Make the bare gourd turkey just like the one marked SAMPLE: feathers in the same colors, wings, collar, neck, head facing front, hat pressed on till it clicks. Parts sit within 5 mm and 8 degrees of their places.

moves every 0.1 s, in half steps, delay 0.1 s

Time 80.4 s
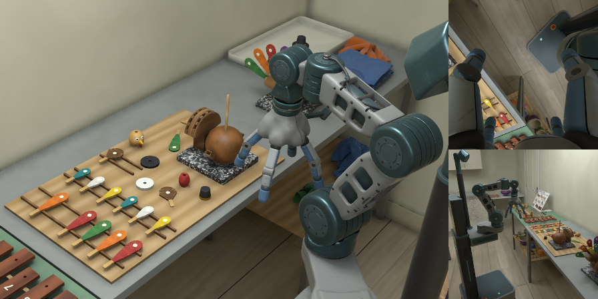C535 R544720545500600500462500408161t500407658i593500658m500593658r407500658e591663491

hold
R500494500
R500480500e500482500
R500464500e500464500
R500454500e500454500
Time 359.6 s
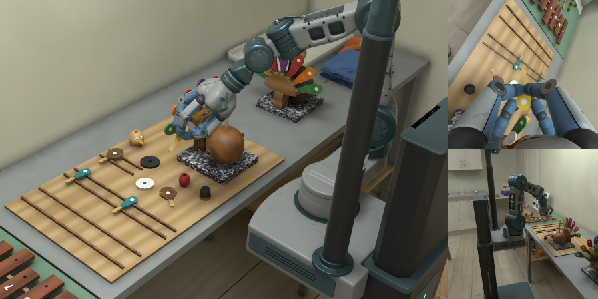C535 R492725597434574489442459570021t500490657i512500657m500530657r471500657e598644594

R547460587546478521500
R547464589548480521500i496500498
R548466591549482518500t500501499
R547470594550482516500
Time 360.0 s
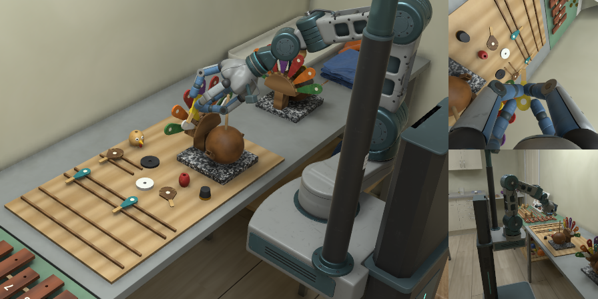C535 R501716617424564503442430542021t500490657i512500657m500530657r471500657e609644587

R547476594550484514500
R548480595547488513500i497500498
R546486596539490509500
R545492599532492507500
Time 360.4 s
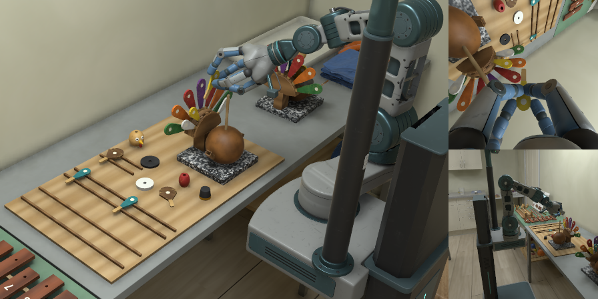C535 R511711637417554515447416510022t500490657i512500657m500530657r471500657e609644585

R545502601520496503500
R543514599
R532538588e486522579
R520564573
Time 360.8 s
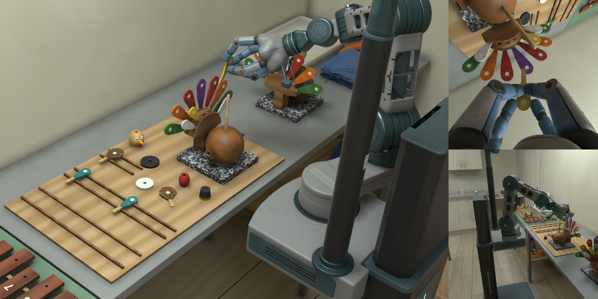C535 R519715658416552517448415501022t500490657i512500657m500530657r471500657e606646598

R502584533
R484592502
R476578481
R481554477
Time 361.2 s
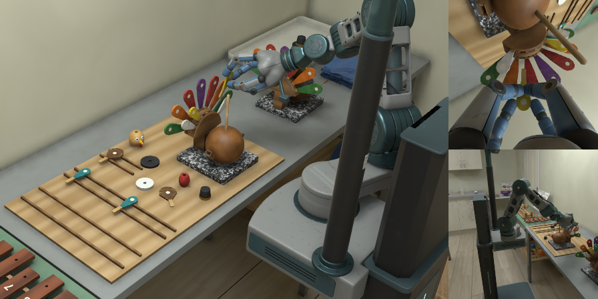C535 R518732661416551517448414502022t500490657i512500657m500530657r471500657e601651611

R491528486
R498508494500500500500
hold
hold
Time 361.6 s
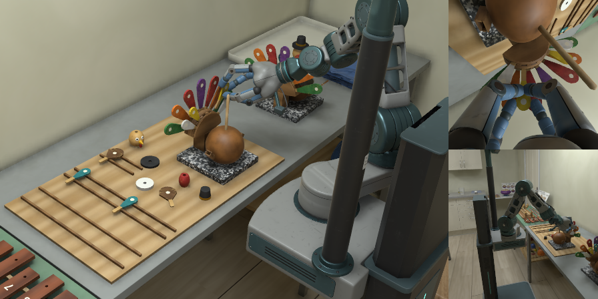C535 R517735660416551518448414501022t500490657i512500657m500530657r471500657e600652613

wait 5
R498502501
R497502499
R495502498503500501500
R495504498504500501500
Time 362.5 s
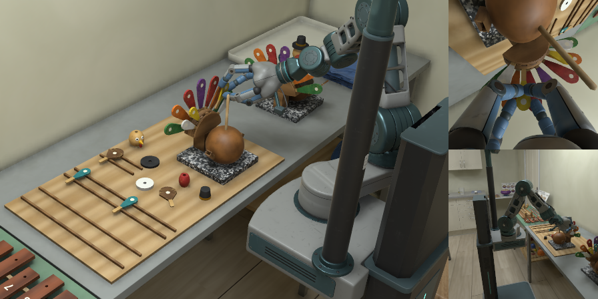C535 R516736659416551518448414501022t500490657i512500657m500530657r471500657e599652613

R497504497
R497504497
R497506497
R497506497
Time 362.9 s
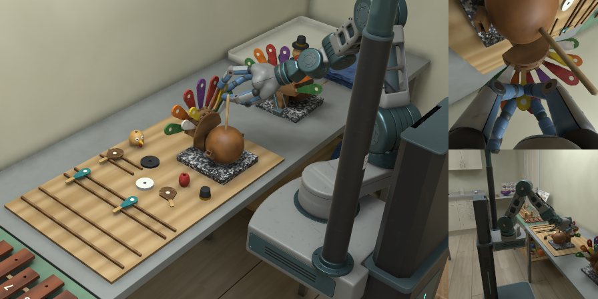C535 R515737659416551519449414500022t500490657i512500657m500530657r471500657e599652613

R497506497
R496508495
R496508495
R496508495
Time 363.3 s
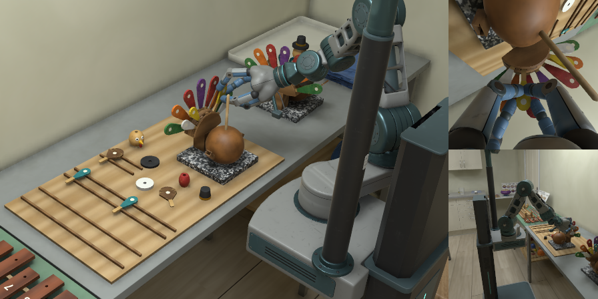C535 R515738658416551519449414500022t500490657i512500657m500530657r471500657e598653614

R496508495
R496510495
R497508497
R497508497
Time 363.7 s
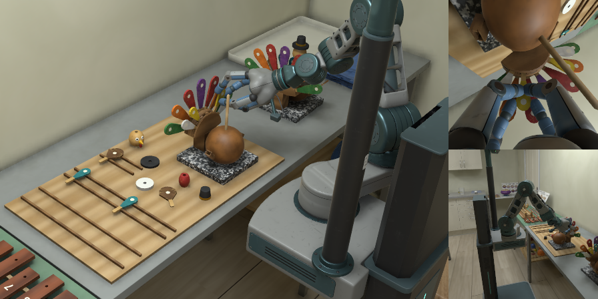C535 R514740657416551519448414500022t500490657i512500657m500530657r471500657e597653615

R497508497
R496508495
R498506494
R499504496
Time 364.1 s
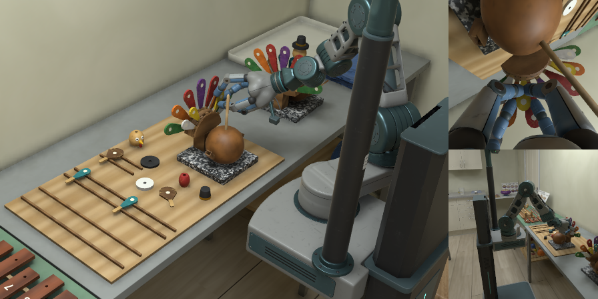C535 R513742656416551519449414500022t500490657i512500657m500530657r471500657e596654615

hold
R498502501500500500500
hold
hold
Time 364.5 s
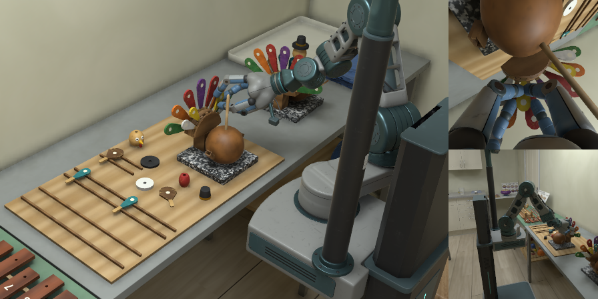C535 R513742656416550519449414500022t500490657i512500657m500531657r471500657e596654616

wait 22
Rt500497500i501500499m500498499r502500499
Rt500485501i514500501m500501500r499500500
R499500498t500476501i525500501m500503500r496500500
R503496501t500476501i524500501r496500501
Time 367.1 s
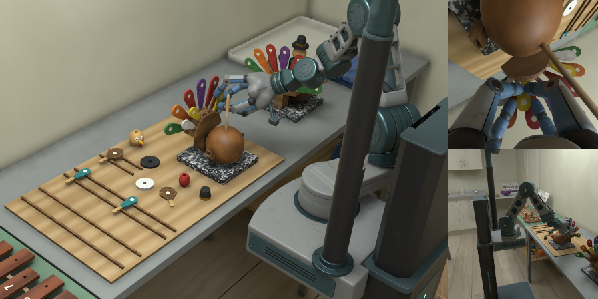C535 R513742656416550519449414500036t500477657i522500657m500532657r469500657e596654615

R505486507t500485500i516500500m500503500r496500500
R512470517t500494500i506500500m500501501
R516452522t500499500i501500500r499500500
R516426520t500501500i499500500
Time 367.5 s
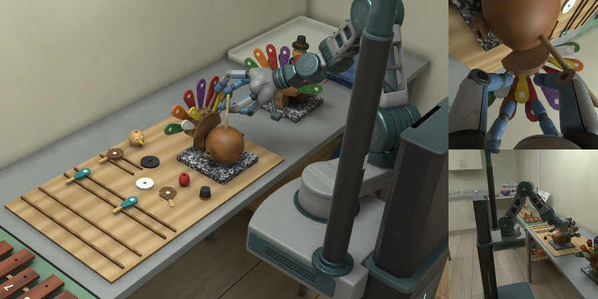C535 R515736659416550519449414500052t500463658i537500658m500534658r466500657e599652613

R505406509495502498500t500502500i498500500
R483404483481510490500
R459416458468518482500
R441432438462524478500i499500500
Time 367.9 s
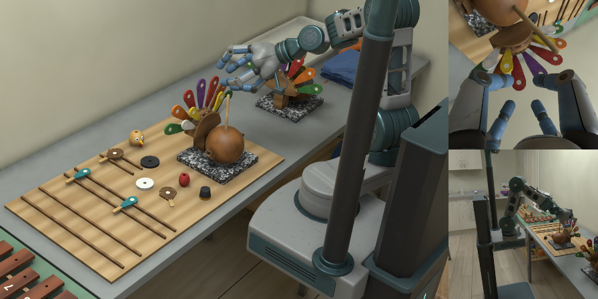C535 R513718656421558518443419514050t500465658i536500658m500534658r466500657e602645598

R433448427461528476500
R431464421463530475500t500501500i499500500
R427476418465530474500i499500500
R427488416468530476500
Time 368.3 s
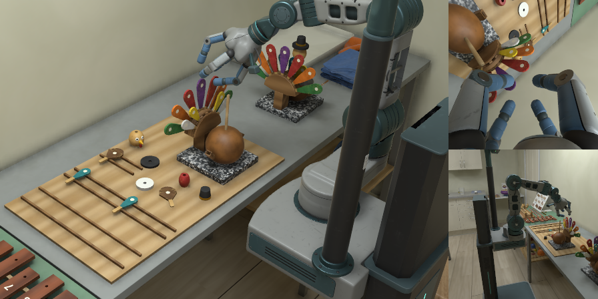C535 R499710640436576514437438547050t500466658i535500658m500534658r466500657e600644594

R424498415470532477500
R426510414474532475500
R427518416477532477500
R427526418477532478500e396510512
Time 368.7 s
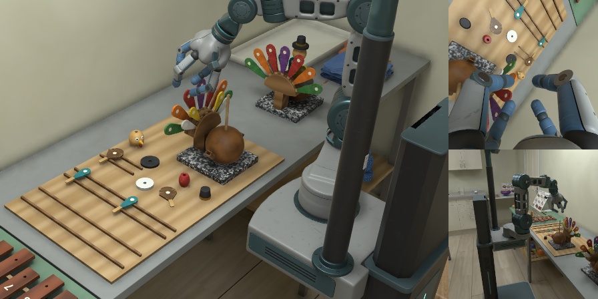C535 R485711622454588511442461571049t500466657i534500658m500534658r466500657e585644601

R430534419479532478500
R436546423481532477500
R433554428484530478500
R437564433486530480500
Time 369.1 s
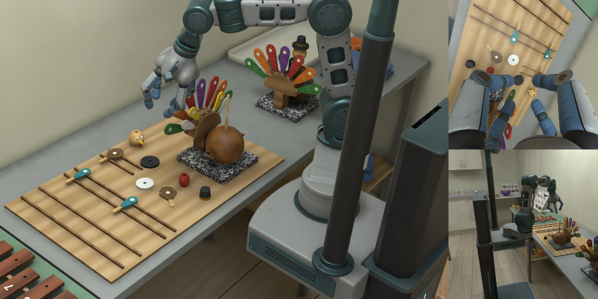C535 R471721605472596506456481588049t500466657i534500658m500534658r466500657e561648601

R444568435489528481500
R452578443489526481500
R457588452491526482500
R465594462492524484500
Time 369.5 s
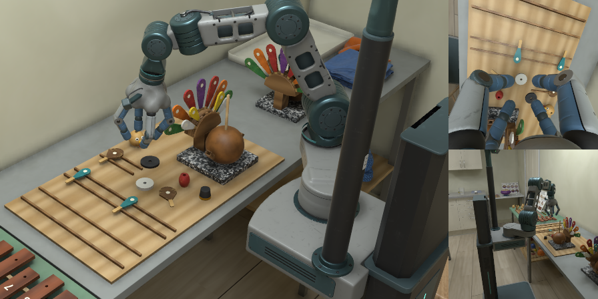C535 R461737592488599503473494596049t500466657i534500658m500534658r466500657e538655597

R471600468493522486500
R479604478495518487500
R486602486497516491500e443552495
R493584494498510494500
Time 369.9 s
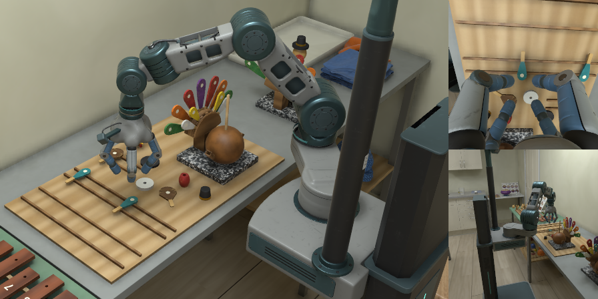C535 R456759587499600501487499599049t500466657i534500658m500534658r466500657e522665595

R500558500497506499500
R501528502498502501500
R500510500
R500500500
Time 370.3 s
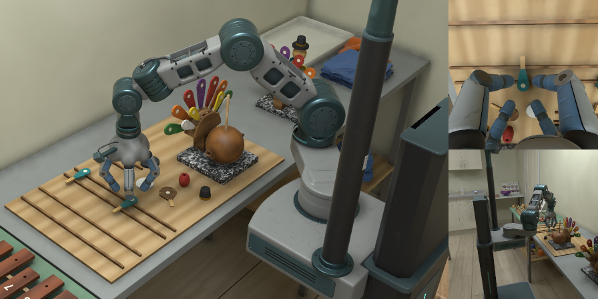C535 R456767587500600500490500599049t500466657i534500658m500534658r466500657e519668595

hold
hold
R501516502t500505500i495500500m500494499r505500500
R501530502500498500500
R501534502t500505500i495500500m500494500r505500500
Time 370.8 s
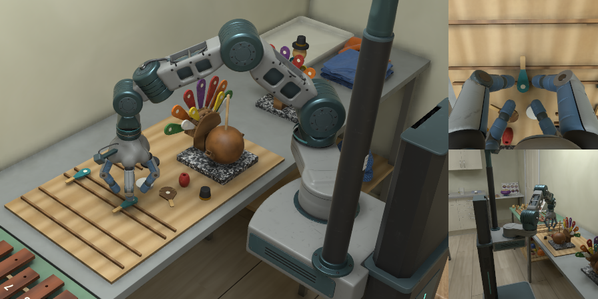C535 R456770587500600500489500599042t500469658i531500658m500530657r469500657e518670595

R503530501t500505500i495500500m500495500r505500500
R502522499t500505500i495500500m500495500r505500500
R502516499t500505500i495500500m500495500r505500500
R500508500t500505500i495500500m500495500r505500500
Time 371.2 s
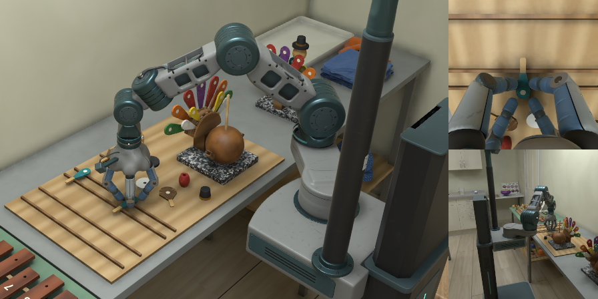C535 R456775587500600500489500599031t500475658i526500658m500525657r474500657e517672595

Rt500505500i495500500m500495500r505500500
R500500500t500505500i495500500m500495500r505500500
Rt500505500i495500500m500495500r505500500
Rt500505500i495500500m500500499r505500500
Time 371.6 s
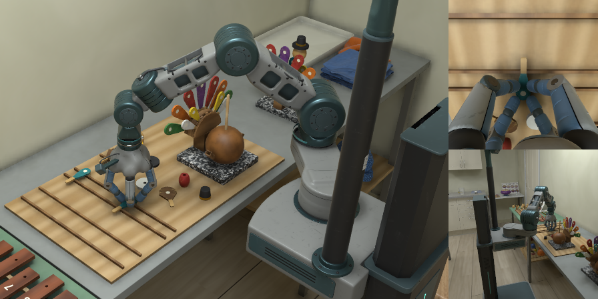C535 R456775587500600500489500599021t500480658i521500658m500520658r479500658e517672595

Rt500506500i494500500m500501500r499500500
Rt500506500i494500500r498500500
Rt500504498i495500497m500495498r505500498
Rt500508495i488500493m500487495r513500495
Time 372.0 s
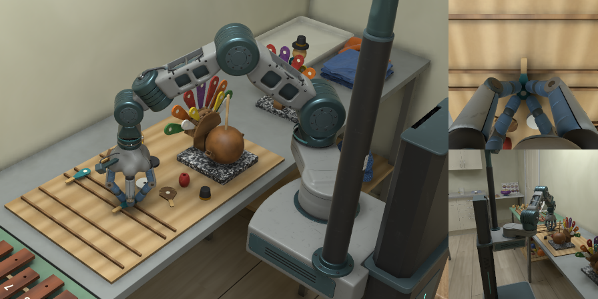C535 R456775587500600500489500599019t500483659i519500659m500520657r480500657e517671595

Rt500512492i481500489m500481491r519500491
Rt500513492i480500489m500483491r517500491
hold
hold
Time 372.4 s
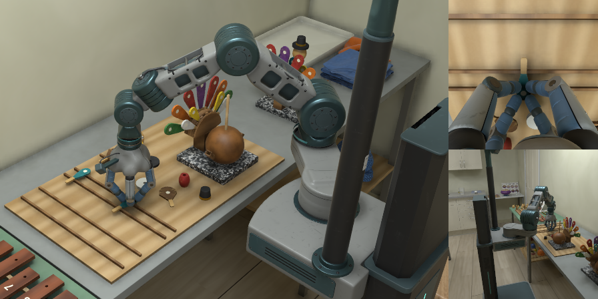C535 R456775587500600500489500599017t500482658i519500658m500518657r483500657e517671595

R499498498502500499500
R496492495503500497500
R488488485508500493500t500512495i483500491m500486493r515500493
R483488476513500489500t500510496i486500493m500488494r512500494
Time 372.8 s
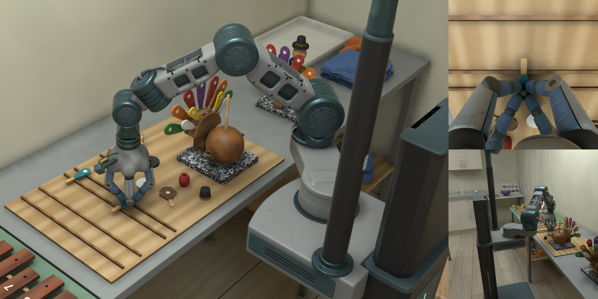C535 R455774586502600503489498599017t500482658i519500658m500518657r483500657e515672593

R479494471515500488500t500510495i485500492m500487494r513500494
R482502475514500491500t500512494i483500491m500486493r515500492
R490508484508500493500t500513493i481500490m500484491r516500491
R495510491505500496500
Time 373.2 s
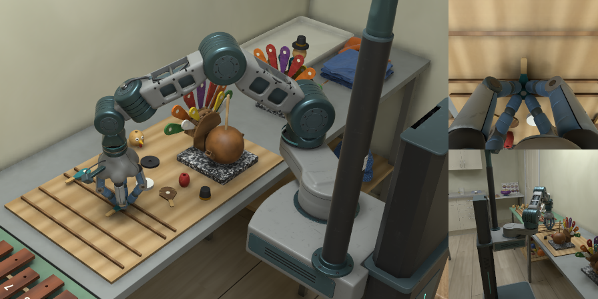C535 R452774581509599511488490599017t500482658i519500658m500518657r483500657e508674586

hold
Rt500510495i486500493m500488494r512500494
hold
hold
hold
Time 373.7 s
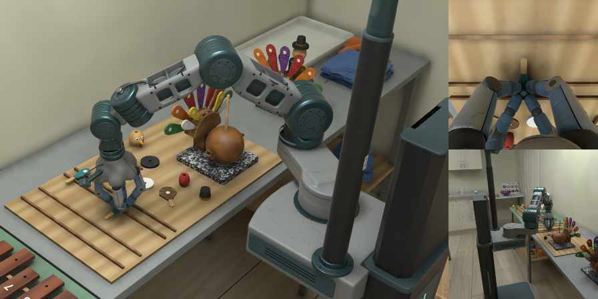C535 R452774581510599512488489599017t500482658i519500658m500518657r483500657e507675585

Rt500507496i489500494m500492495r508500495
R500500500500502500500t500494499i503500498m500505499r494500499
R500494500t500480500i519500500m500521501r479500501
R500486500498500501500t500476500i525500500m500526501r473500501
R503470501495498504500t500479501
R503460501488498509500m500512500
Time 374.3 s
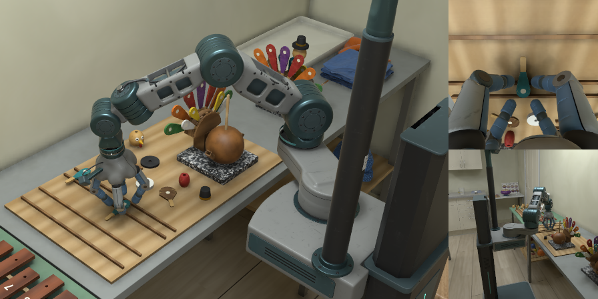C535 R452771581509599511489490599060t500460657i539500658m500539657r461500657e509673586

R501460502477500519500t500496500e557476545
R499468503464500530500
R501476504457500535500
R500484500455500534500
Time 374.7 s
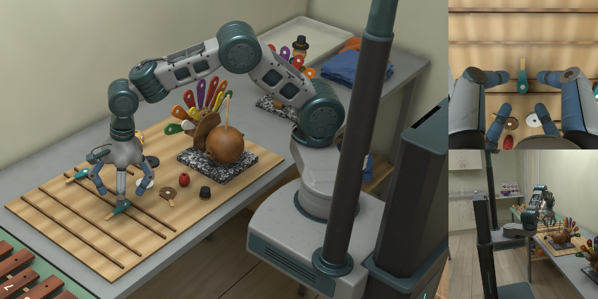C535 R451764581490599489488510599069t500456657i544500657m500544657r456500657e522668597

R499496498455498534500
R500506500457498533500
R503520501468500524500
R501530502481500513500
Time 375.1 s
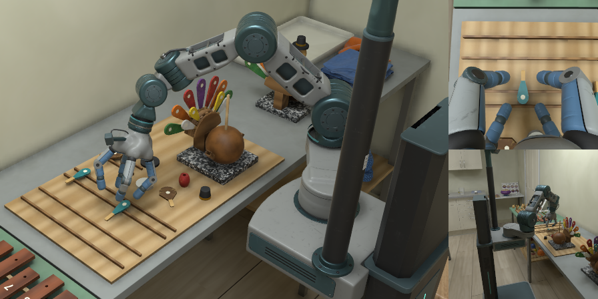C535 R451765580470588463483533593069t500456657i544500657m500544657r456500657e529669607

R499524498492500507500
hold
hold
hold
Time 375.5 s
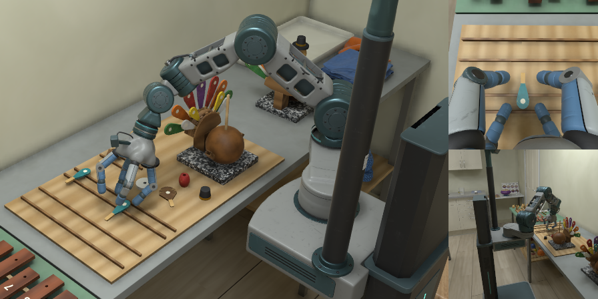C535 R451768579467586460482536592069t500456657i544500657m500544657r456500657e529671608

hold
R501518502499500498500t500505500i495500500m500495500r505500500
R501534502
R501534502t500505500i495500500
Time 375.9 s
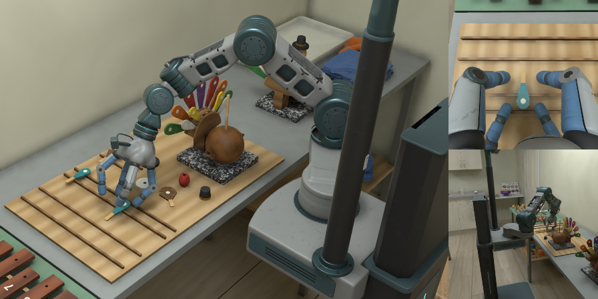C535 R451771579468586460482536591063t500459657i541500657m500541657r459500657e527672608

R501524502498502501500t500505500i495500500m500495500r504500500
Rt500505500i495500500m500495500r504500500
R500504500t500505500i495500500r504500500
Rt500505500i495500500m500496500r504500500
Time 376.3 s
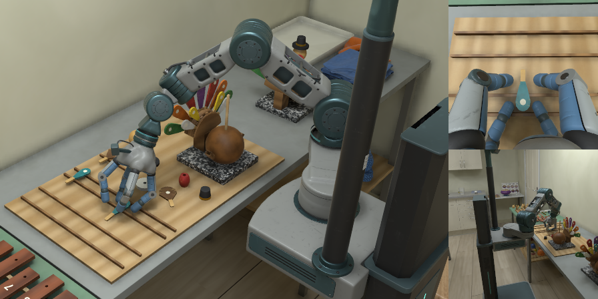C535 R451774580468585459483537591053t500464657i537500657m500536657r463500657e526674609

Rt500505500i495500500m500496500r504500500
Rt500505500i495500500m500496500r504500500
Rt500505500i495500500m500496500r504500500
Rt500505500i495500500m500496500r504500500
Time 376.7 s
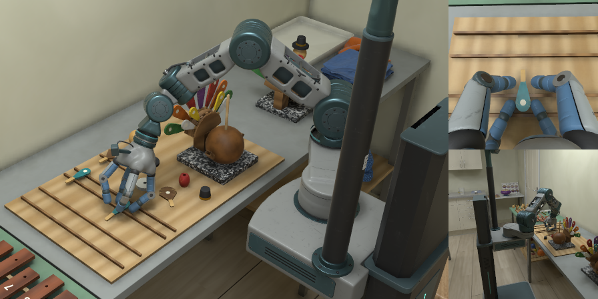C535 R451775580468585459483537591041t500471657i530500657m500531657r468500657e526674609

Rt500505500i495500500m500496500r504500500
Rt500505500i495500500m500501500r499500500
Rt500505500i495500500m500501500
Rt500505500i495500500
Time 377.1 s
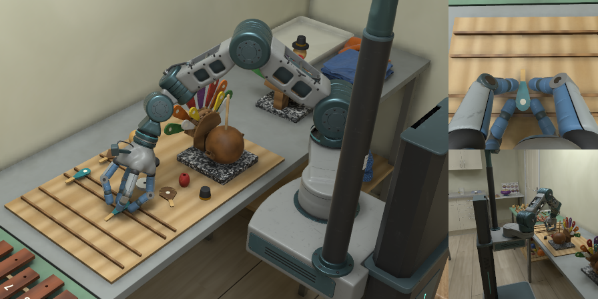C535 R451775580468585459483537591035t500477657i525500657m500531658r468500657e526674609

Rt500505500i495500500
Rt500505500i495500500
Rt500505500i495500500
Rt500505500i495500500
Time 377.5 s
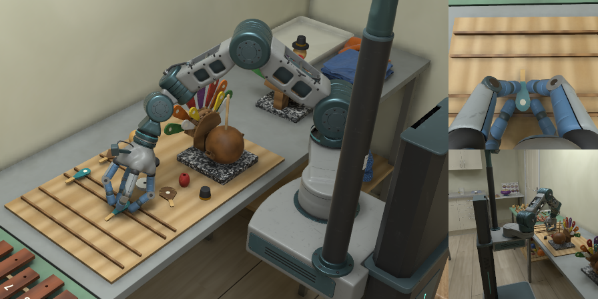C535 R451775580468585459483537591029t500483658i519500657m500531658r467500657e526674609

Rt500505500i495500500
Rt500505500i495500500
Rt500505500i495500500
Rt500505500i495500500
